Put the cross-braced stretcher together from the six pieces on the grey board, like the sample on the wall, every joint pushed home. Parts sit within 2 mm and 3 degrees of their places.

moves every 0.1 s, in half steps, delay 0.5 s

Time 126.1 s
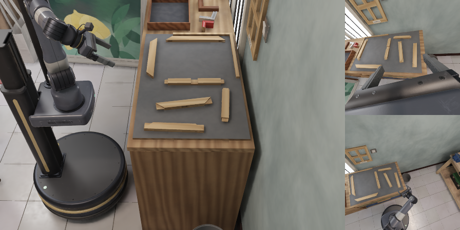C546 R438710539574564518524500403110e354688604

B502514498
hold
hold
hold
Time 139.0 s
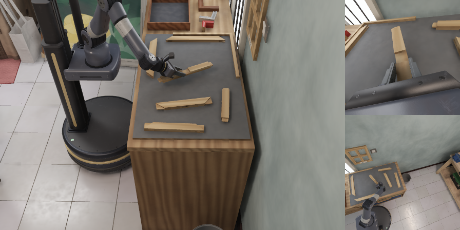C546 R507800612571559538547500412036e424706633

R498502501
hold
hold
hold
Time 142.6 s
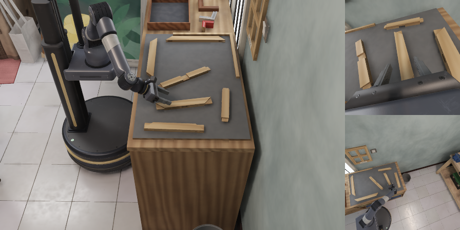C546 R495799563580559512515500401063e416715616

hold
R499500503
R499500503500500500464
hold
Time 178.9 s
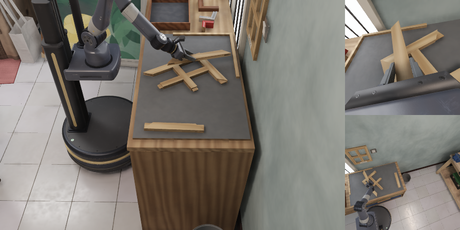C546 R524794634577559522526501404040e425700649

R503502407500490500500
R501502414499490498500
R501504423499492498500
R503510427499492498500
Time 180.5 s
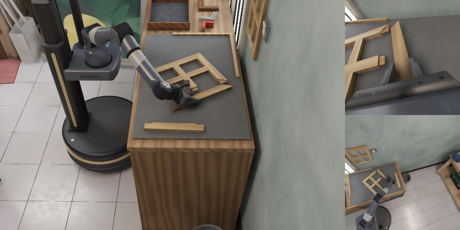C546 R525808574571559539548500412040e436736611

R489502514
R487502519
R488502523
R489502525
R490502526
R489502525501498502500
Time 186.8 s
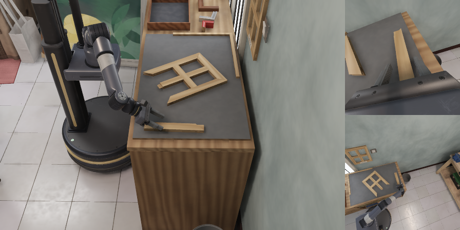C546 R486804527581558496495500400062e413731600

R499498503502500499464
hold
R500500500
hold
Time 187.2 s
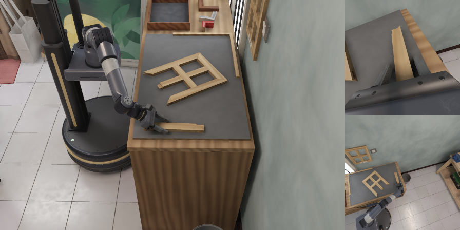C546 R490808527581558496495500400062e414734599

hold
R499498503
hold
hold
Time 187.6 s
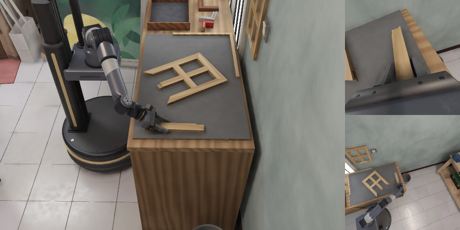C546 R490808527582558496495501400043e414734599

R499468503
R496440506500502500500
R491432519498508501500
R487440534498512501500
R484452544499516498500
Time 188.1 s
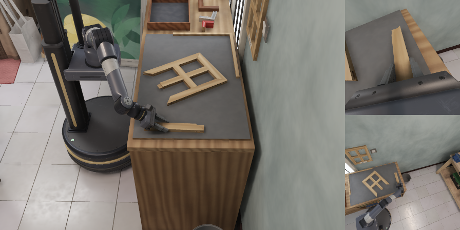C546 R490808527582558496495501400040e414734599

R483466547499518498500
R482476549500518500500
R481478550501520502500
R478480554500522500500
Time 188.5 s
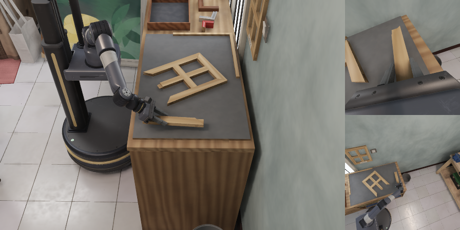C546 R488796530581558491489500401040e412723606

R478482558500524500500
R475486563501526502500
R473490567502526504500
R469496573504528505500
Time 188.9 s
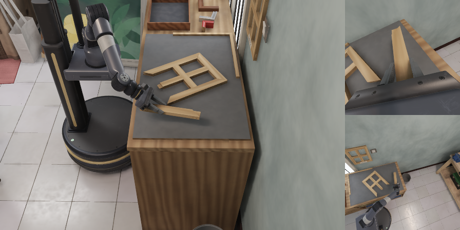C546 R485790541579558479475500403040e409710619

R466500576506532508500
R468504575504532509500
R470508570504532509500
R471512563502530505500
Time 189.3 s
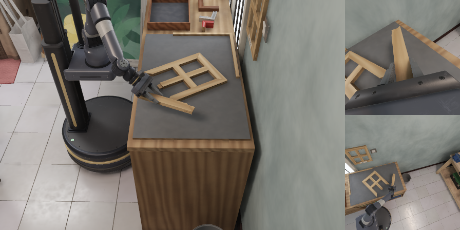C546 R479787554573559465456500410040e406699634

R475512557499528503500
R477514552496524502500
R478516549496522500500
R478520549494520496500
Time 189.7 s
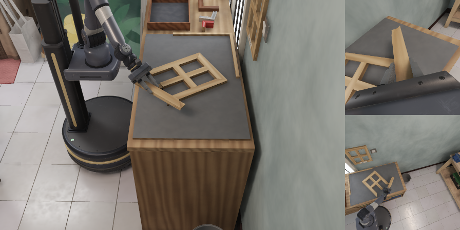C546 R472788570558565451436499423040e402692650

R480520548494518492500
R482524547496516491500
R483530545497514493500
R486542537498510495500
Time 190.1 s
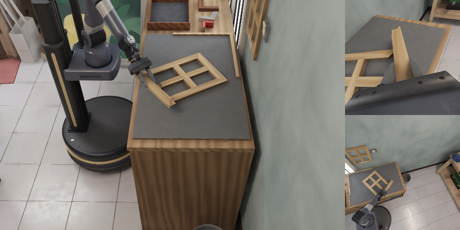C546 R467790582546564439422496438040e400690659

R490550526498508496500
R495550513
R500542504
R500526500
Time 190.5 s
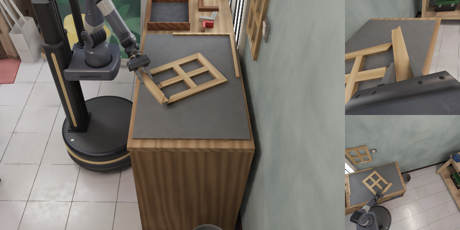C546 R463796593541559431415498448040e402690661

R498512501
R497502499500502500500
hold
hold
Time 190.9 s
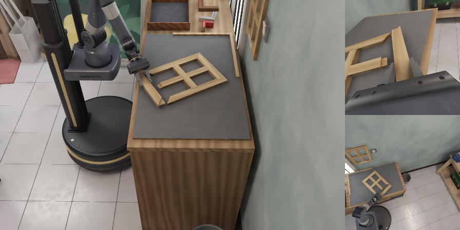C546 R462806597540558429413499451040e412693656

R503502501
R507502501
R513502505
R517502510
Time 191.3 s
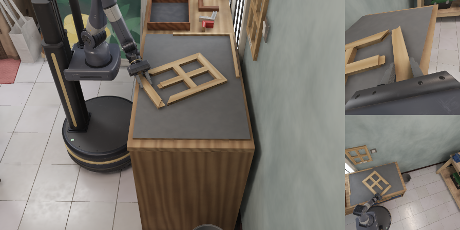C546 R461808597539558428412500452040e414694655

R520502511
R520502511
R520502511
R518502512
R518502512
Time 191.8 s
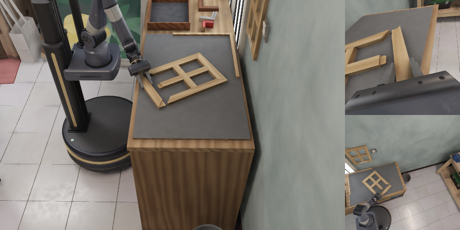C546 R463808597539558428412499452040e415694655

R517502510
R517502510
R517502510
R517502508
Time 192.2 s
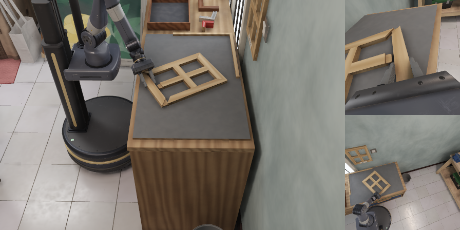C546 R468808600539558428412499452040e417695657

R514502507
R509502505
R505502502502500499516
hold
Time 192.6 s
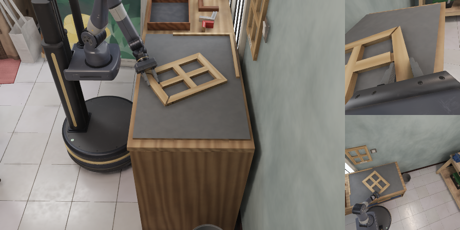C546 R471808602539558428412499452040e419695658

hold
hold
hold
hold
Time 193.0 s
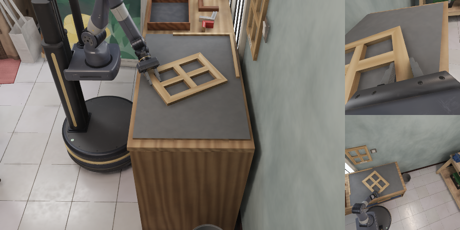C546 R473808603539558428412499452040e420696658

hold
hold
hold
hold
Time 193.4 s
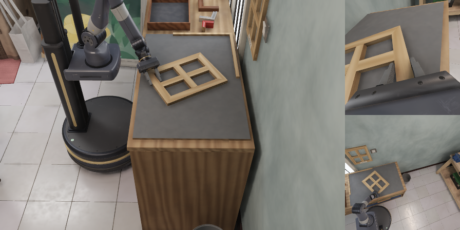C546 R474808603539558428412500452053e420696658

R497500497
hold
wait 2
R497478503
R494456511
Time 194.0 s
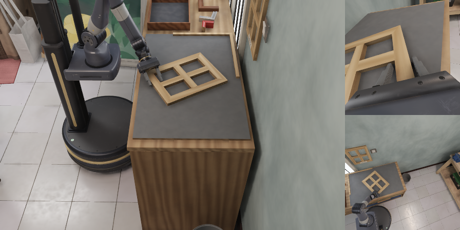C546 R473808603539558429412500452056e420696658

R493442523
R492438532498498501505
R493438544
R496442556500500500514
R498446569
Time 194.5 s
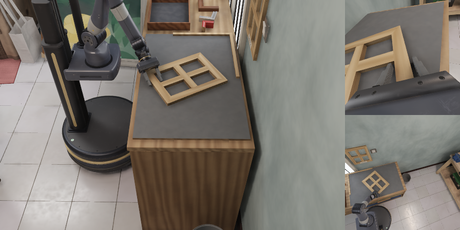C546 R473805603539558428412500452056e415693661

R496448576500500500516
R498450580
R498456575501500502531
R499464566
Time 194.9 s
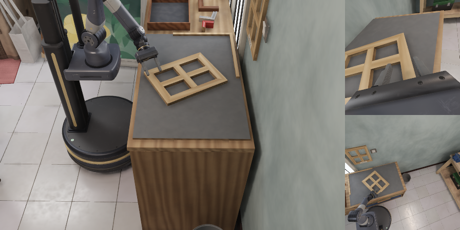C546 R472791612539557428413499451065e399688669

R500472550
R501484526
R501496506
hold
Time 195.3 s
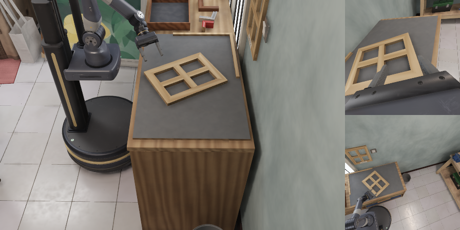C546 R471780629539557428413499451090e386687673

hold
hold
hold
R501500497
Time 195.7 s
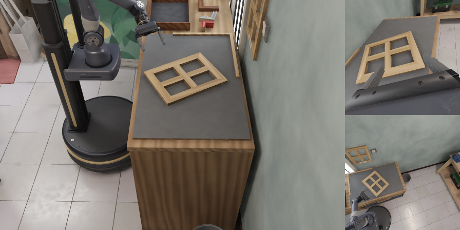C546 R471775638539558428413498451110e383687673

hold
hold
hold
hold
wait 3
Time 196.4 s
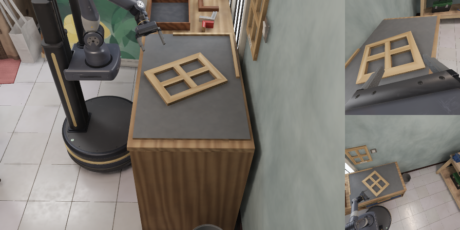C546 R471775638539558428413498451110e383687673

hold
hold
hold
hold
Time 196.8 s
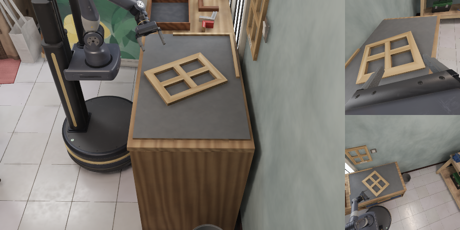C546 R471775638539558428413498451110e383687673

hold
hold
hold
hold
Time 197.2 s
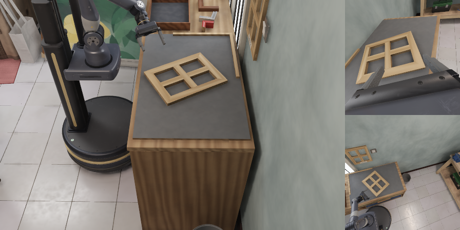C546 R471775638539558428413498451110e383687673

done
